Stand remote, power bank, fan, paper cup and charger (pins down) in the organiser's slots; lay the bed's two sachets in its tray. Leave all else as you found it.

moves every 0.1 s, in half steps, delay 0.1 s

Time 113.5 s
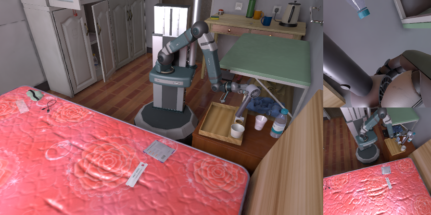C534 R629651514519462410598499521055t515511624i522581625m505580625e559588581

R517544522
R505536506
R501516502
hold
hold
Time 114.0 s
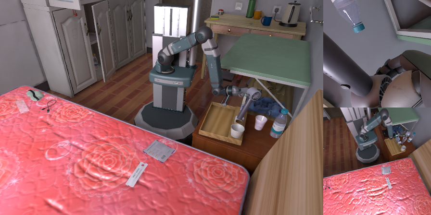C534 R633658518522459411597499524055t515511624i522581625m505580625e565595580

R500502500
R500512500
R502522499
R502520499498500501500
R500514500
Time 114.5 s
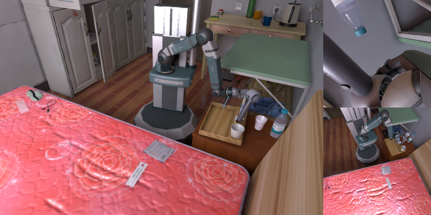C534 R633662518522459411597499524055t515511624i522581625m505580625e567597579

R497512500
R500510500
R504506502
R510502503500498500500
R512502503
